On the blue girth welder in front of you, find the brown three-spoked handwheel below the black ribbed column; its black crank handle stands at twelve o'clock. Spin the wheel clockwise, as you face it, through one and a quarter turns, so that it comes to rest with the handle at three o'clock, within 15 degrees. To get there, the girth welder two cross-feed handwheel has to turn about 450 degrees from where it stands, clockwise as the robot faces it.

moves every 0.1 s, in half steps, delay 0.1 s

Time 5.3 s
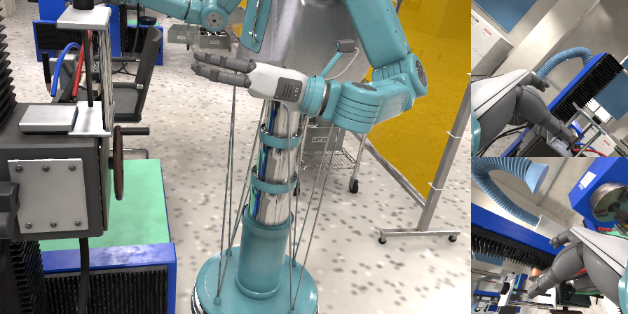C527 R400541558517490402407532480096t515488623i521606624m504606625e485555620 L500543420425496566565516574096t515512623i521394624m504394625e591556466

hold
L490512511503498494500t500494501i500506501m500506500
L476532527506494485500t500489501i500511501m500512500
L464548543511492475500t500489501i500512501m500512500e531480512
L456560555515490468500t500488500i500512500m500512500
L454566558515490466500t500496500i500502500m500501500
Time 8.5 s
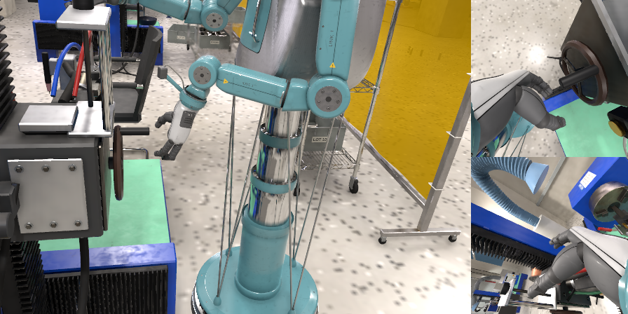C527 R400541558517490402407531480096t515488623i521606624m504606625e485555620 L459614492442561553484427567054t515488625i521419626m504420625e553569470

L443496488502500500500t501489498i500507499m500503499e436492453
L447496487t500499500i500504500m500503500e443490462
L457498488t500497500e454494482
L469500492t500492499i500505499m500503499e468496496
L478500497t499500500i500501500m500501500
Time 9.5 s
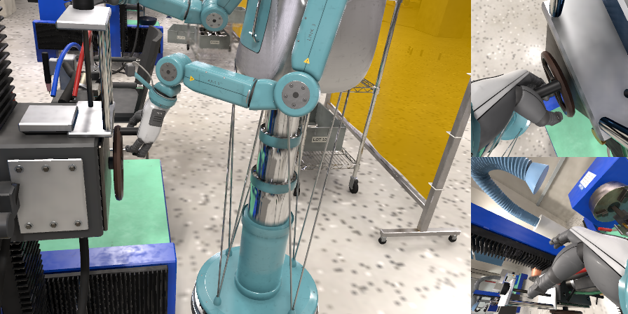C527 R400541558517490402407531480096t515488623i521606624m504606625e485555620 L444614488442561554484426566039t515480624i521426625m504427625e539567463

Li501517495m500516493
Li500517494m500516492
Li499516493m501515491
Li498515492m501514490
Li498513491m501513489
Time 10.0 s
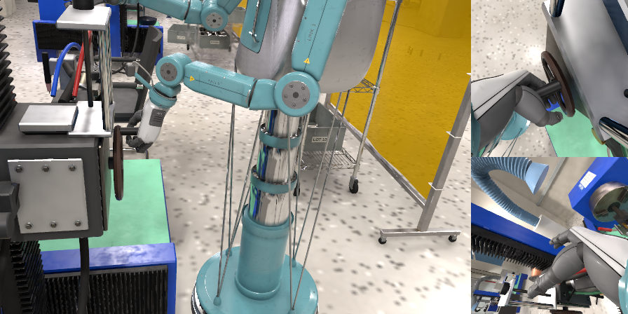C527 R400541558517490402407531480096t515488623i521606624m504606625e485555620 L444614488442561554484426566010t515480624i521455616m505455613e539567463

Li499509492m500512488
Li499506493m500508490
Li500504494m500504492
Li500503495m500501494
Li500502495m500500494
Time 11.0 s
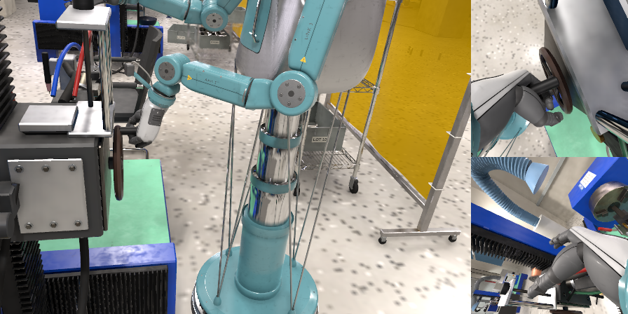C527 R400541558517490402407531480096t515488623i521606624m504606625e485555620 L443615492442561554484427566000t516481624i520468597m505466592e537567462

L484536570
L485550565
L487564549
L491572537
L495578522e476494525
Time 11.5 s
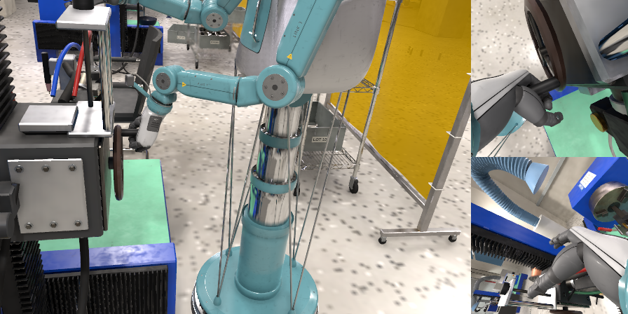C527 R400541558517490402407531480096t515488623i521606624m504606625e485555620 L439629508442561554484426566000t516481624i520469593m505466592e529567476

L499582506e475492517
L504580484t496499500e477492509
L508576469e479492503
L513568453e481494493
L514560443e486496486
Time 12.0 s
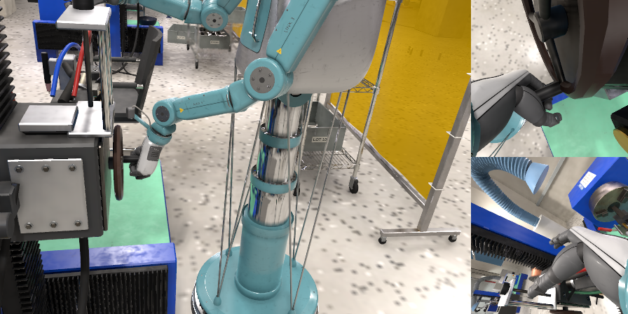C527 R400541558517490402407531480096t515488623i521606624m504606625e485555620 L439648505442561554484426566000t512480624i520469593m505466592e524565479

L516546431t499499500e493498475
L519532424e503500466
L519512420e516502454
L519498420e530504446
L517478422i499502496e541504437
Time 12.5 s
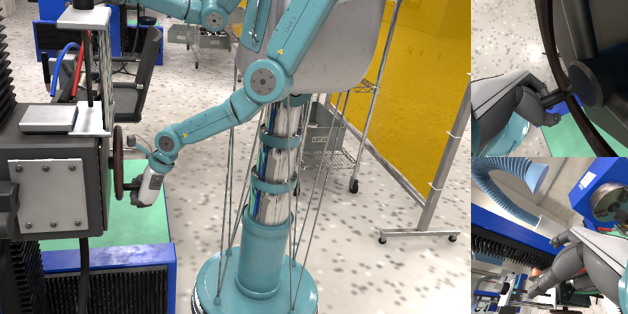C527 R400542558517490402407531480096t515488623i521606624m504606625e485555620 L444657486442561554484427566000t511479624i520467597m505466592e523565471

L514458427i499505491e549502438
L511440437i499508488m501502497e552500443
L515438448i499506489m500501499e550496446
L507426463i500504493e541492449
L505420478i501501500m500499501
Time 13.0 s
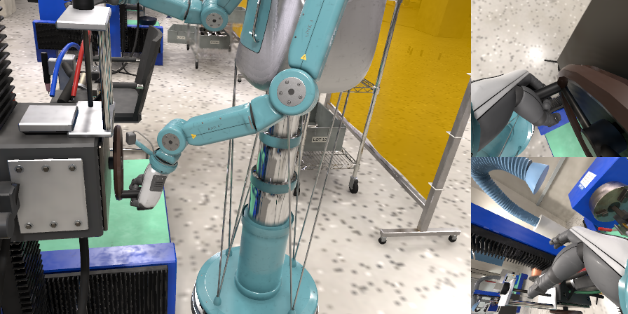C527 R400541558517490402407531480096t515488623i521606624m504606625e485555620 L448645469442561554484427566000t511479624i519473586m506467591e536565456

L503418496i501496509
L496418512i501493512
L492424527i501492512
L488430543i501491509e494500501
L486440559i500496503e484504514
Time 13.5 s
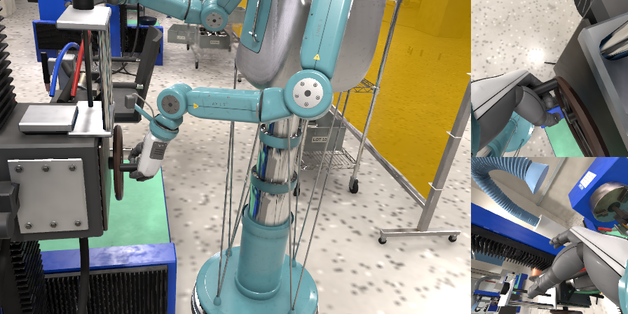C527 R400541557517490402407531480096t515488623i521606624m504606625e485555620 L448623471442561554484427566000t511479624i520465599m506466592e542564449

L482452570i498503494e476508527
L481468580i497509489
L480486586
L478506588i499504495
L478520584e465504548
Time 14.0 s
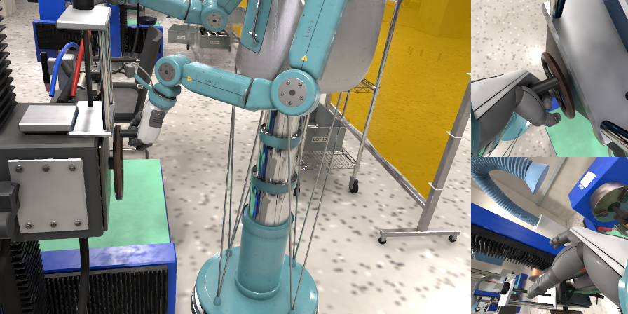C527 R400541558517490402407531480096t515488623i521606624m504606625e485555620 L443614490442561554484427566000t511479624i518469592m506466591e537566457

L482536574e466500542
L485548565i500500499e471502547
L489562553e477502547
L491570539e480500542
L495568522e483498532
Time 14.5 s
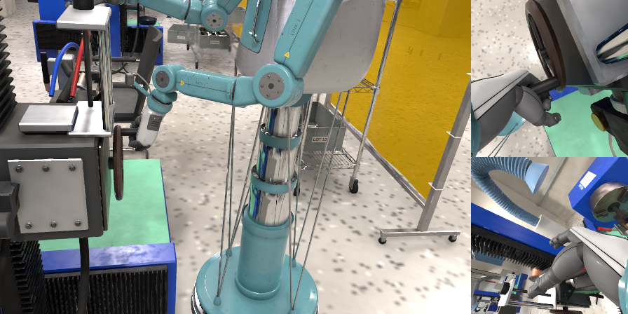C527 R400542558517490402407531480096t515488623i521606624m504606625e485555620 L439627507442561554484426566000t511479624i518470590m506466591e529566469

L499556508e487498522
L500540500e490498513
L500526498e493498505
Lt499500500
hold
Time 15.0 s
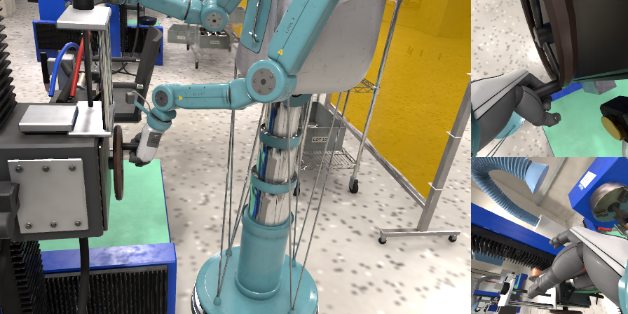C527 R400542558517490402407531480096t515488623i521606624m504606625e485555620 L438638509442561554484427566000t511479624i518470590m506466591e525566475

hold
L504500501t505506500i504465532m499466530
L510502501t505511500i504454535m498455533
L520502505t504516500i502448525m499449524
L529500506t502517500i499462506m500471507
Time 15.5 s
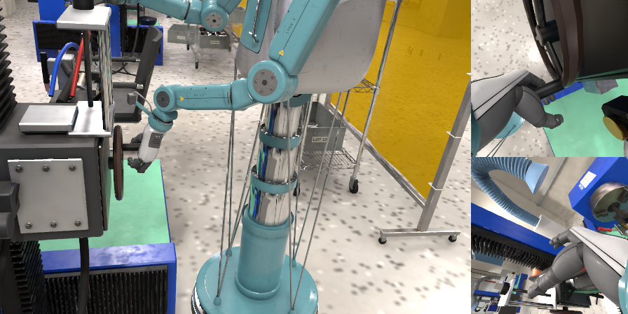C527 R400542558517490402407531480096t515488623i521606624m504606625e485555620 L440638509442561554484426566039t515487624i522434623m504431622e526566475

L543498510t501518500i499473500m500475501
L557500512t500517498i500480498m500480500
L567498513m500485500
L571496512e560508486
L572492508i500498500e561504482
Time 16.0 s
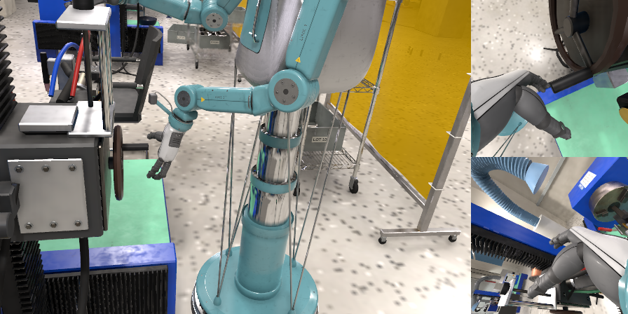C527 R400541558517490402407531480096t515488623i521606624m504606625e485555620 L454638512442561554484427566096t515511623i521395624m504395625e538569474

L568488503t500501500m500499500e561502482
L559486500e555500483
L545486498e542498486
L525492497e523498491
L508498499
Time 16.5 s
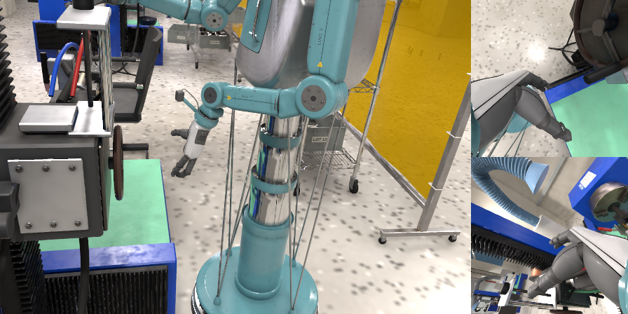C527 R400541558517490402407531480096t515488623i521606624m504606625e485555620 L470634513442561554484426566096t515512623i521394624m504394626e554569469

hold
hold
hold
hold
hold
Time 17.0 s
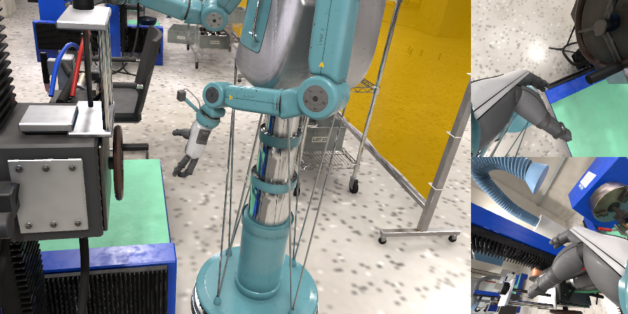C527 R400541558517490402407531480096t515488623i521606624m504606625e485555620 L470634513442561554484426566096t515512623i521394624m504394626e554569469

hold
hold
hold
